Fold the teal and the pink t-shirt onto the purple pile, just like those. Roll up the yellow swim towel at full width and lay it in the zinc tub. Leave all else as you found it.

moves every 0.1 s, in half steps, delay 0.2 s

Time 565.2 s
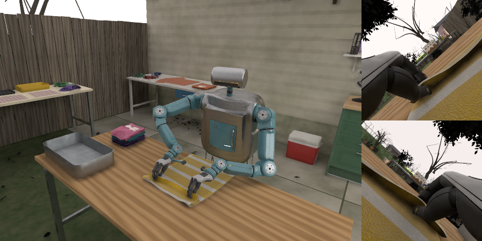C521 R473689528464575445458434437000t515538624i520554624m504551626e470627620 L519689492456579457556561555001t515463625i522447626m504448626e626675536

Lt500489497i498509497m500504498
Lt501483495i498512496m501505497
Lt502482494i498513495
hold
Lt502482494i499513495m500506497
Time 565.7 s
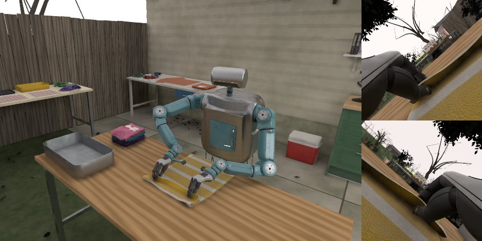C521 R473689528464575445458434437000t515538624i520554624m504551626e470627620 L519689492456579457556561555000t515463625i521448626m505449626e626675536

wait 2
R497498495502500501500 L497498495
R495494490502500499500 L494494492501500498500
R492490485503500497500 L491490487
R491488481505500497500 L491488483503500497500
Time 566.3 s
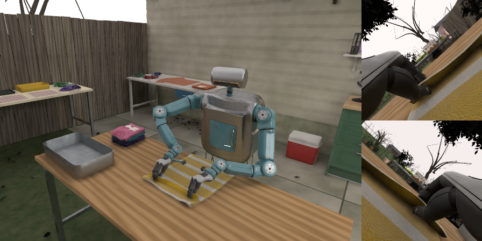C521 R473689527464576446458435437000t515538624i520554624m504551626e470626620 L519689491456579457556561555000t515463625i521447626m504449626e626675535

R490490478506500495500 L490488478503500497500
R488492476506500495500 L488492476503500497500
R488496476505500497500 L488496476503500497500
R488498476505500497500e508488479 L487498475
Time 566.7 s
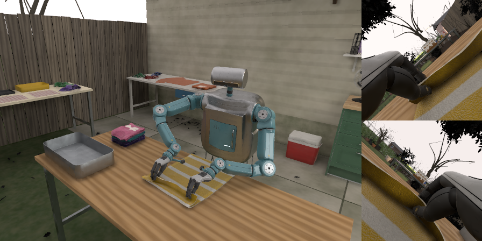C521 R471687523466579448456438435000t515538624i520554624m504551626e470624618 L517686487458581459558559556000t515463625i521448626m504449626e623672532

R488498476505502497500 L487500473502498499500
R488498476505502497500 L485498473502498499500
R488498476505502497500 L487498473
R489498474503500497500 L488498471501498498500
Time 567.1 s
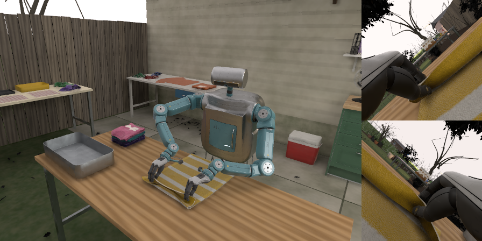C521 R468686518467581452455442433000t515538624i520554624m504551626e472622614 L514686482459582460558557558000t515463625i521448626m504449626e619670529

R491500474503500497500 L488500471503498497500e483484480
R490500476 L487500473
R489498474502500499500 L489500474
R489498474502502499500 L491500474501500498500
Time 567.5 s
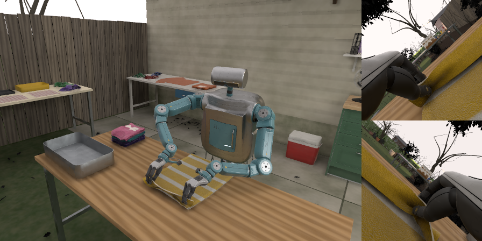C521 R466686513469583454453444431000t515538624i520554624m504551626e474622610 L511686476461583461558555560000t515463625i521448626m504449626e615667525

R489500474502500499500e515496477 L491500474502500499500
R491502474502500499500 L492502477502500499500
R490500476 L494500479
R494502479 L495502482501500498500
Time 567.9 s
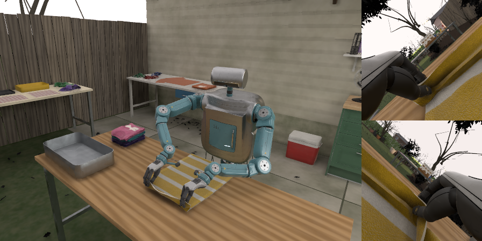C521 R463686506469584456452446430000t515538624i520554624m504551626e477621606 L509686470462584462559554560000t515463625i521448626m504449626e612664523

R496500484 L496500486
R497500491 L498500491
hold
hold
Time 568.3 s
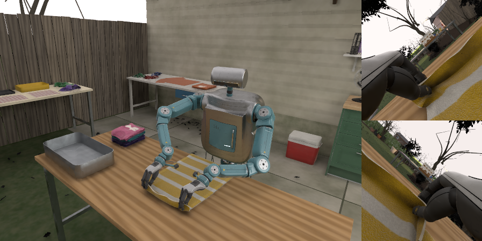C521 R462686503469585456452447430000t515538624i520554624m504551626e479622604 L508686467463585462559553560000t515463625i521448626m504449626e610662522

hold
hold
hold
hold
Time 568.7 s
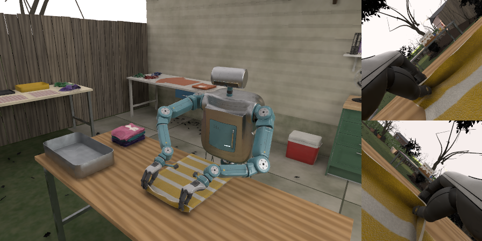C521 R462686503469584456452446430000t515538624i520554624m504551626e479622604 L508686467463585462559553560000t515463625i521448626m504449626e610662522

hold
hold
hold
hold
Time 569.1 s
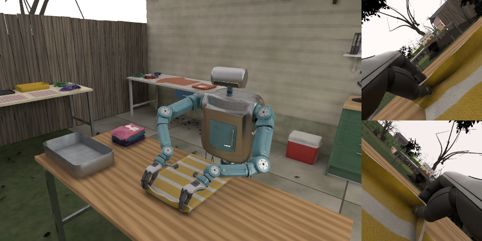C521 R462686503469584456452446430000t515538624i520554624m504551626e479622604 L508686467463585462559553560000t515463625i521448626m504449626e610662522

hold
hold
hold
hold
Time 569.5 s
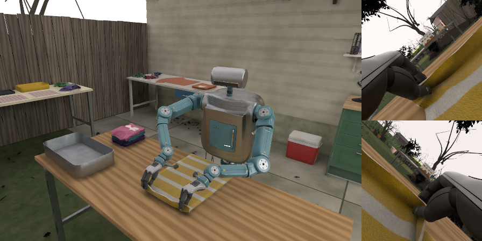C521 R462686503469584456452446430000t515538624i520554624m504551626e479622604 L508686467463585462559553560000t515463625i521448626m504449626e610662522

R502496501 L501496502
R503492503 L505492506
R506488508 L508490509498500501500
R509488513498500501500 L509488511
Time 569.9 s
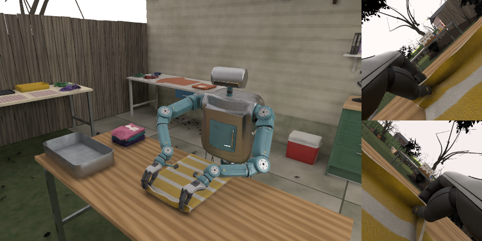C521 R463686503469584456452446430000t515538624i520554624m504551626e478622604 L509685467463585462559553560000t515463625i521448626m504449626e611662522

R510490515495500503500 L512490514497500503500
R512494516 L514492515497500503500
R513498519497500503500e493496510 L514498515496500505500
R513502520494500505500e493500510 L514500517494500505500
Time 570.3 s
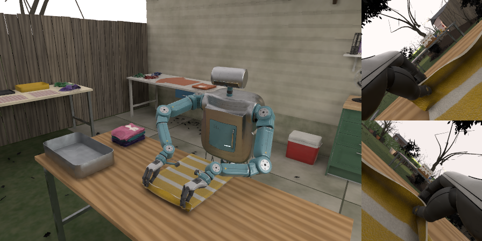C521 R464683506468583454453444432000t515538624i520554624m504551626e476621607 L511683470461583460558555559000t515463625i521448626m504449626e614665523

R515506521493500504500 L515506519494500505500
R515508519493500504500 L514508517494500505500
R514510517494500505500 L512510514494500507500
R512512516494500505500 L512512514494500507500
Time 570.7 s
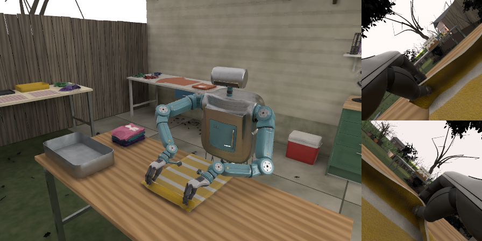C521 R468684510466580450455440434000t515538624i520554624m504551626e475622609 L514684474458580457556560557000t515463625i521448626m504449626e619668526

R511514514493500504500 L509514513494500505500
R509514511493500504500 L507516511496500505500
R507512506 L505514506497500503500
R503510503499500502500 L503510503498500501500
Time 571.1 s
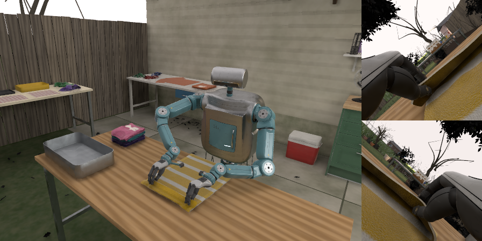C521 R470686513464577447456436437000t515539624i520554624m504551626e475626611 L516686476455577454554564555000t515463625i521447626m504449626e621672531

R502506501499500502500 L502504501
hold
R500500500
hold
